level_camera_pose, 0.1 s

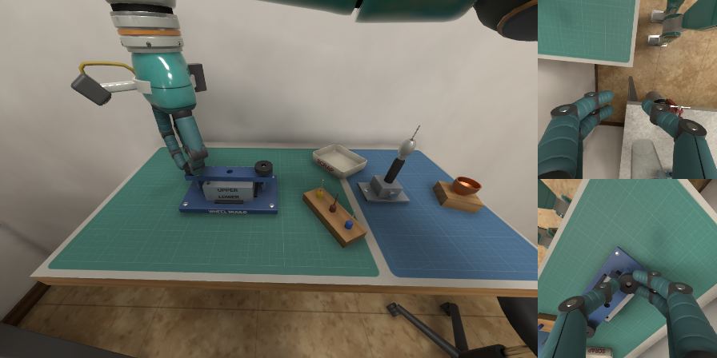R -124 165 237, -1 100 -3, -64 1 77, 17, tips 0 -18 145, 12 15 146, -12 18 146. L -338 107 103, 0 100 0, 2 0 -100, 38, tips 0 28 145, 12 -27 147, -12 -27 147. Base. Head 0 40. Camera 238, 0 64 76, 100 0 0
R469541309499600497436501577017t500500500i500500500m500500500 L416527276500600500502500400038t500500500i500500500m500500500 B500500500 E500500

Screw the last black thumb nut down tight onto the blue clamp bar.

R469541310500600498480502598002t500533482i500475488m500473487
